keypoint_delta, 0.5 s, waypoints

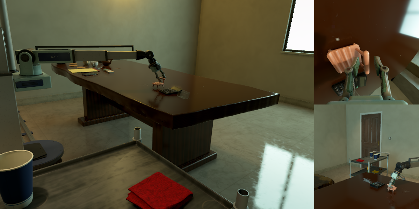R 55 370 1891, 50 86 10, 70 -47 54, 41. Base. Camera 1200, 1 30 95, 100 -4 0

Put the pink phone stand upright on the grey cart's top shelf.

R500496500523485518477515482
